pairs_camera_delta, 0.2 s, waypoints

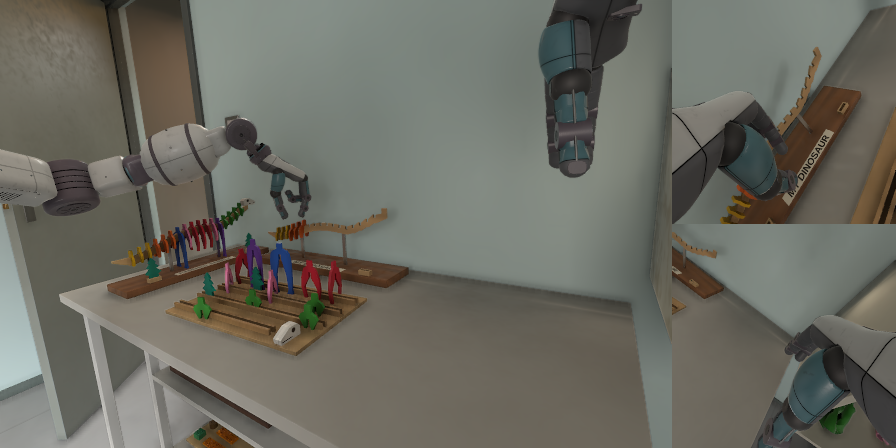R 234 -69 352, 6 98 19, 51 -19 84, 119, tips 21 -14 152, 30 130 154, 6 130 155. L -123 -35 1006, 5 98 20, -92 13 -36, 14, tips 22 -34 153, 23 -83 155, 8 -54 93. Base. Camera 338, -6 -98 -18

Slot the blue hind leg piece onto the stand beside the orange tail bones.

R: position x=+0 y=+0 z=+0 rotation rx=+0.0 ry=+0.1 rz=+0.0 | L: position x=-4 y=+8 z=-31 rotation rx=-0.1 ry=+9.4 rz=+1.6 grip=-1 thumb thumb_x=+0 thumb_y=+0 thumb_z=+0 index index_x=+0 index_y=+0 index_z=+0 middle middle_x=+0 middle_y=+1 middle_z=+0 | base forward=+0 left=+0 turn_left=+0.0
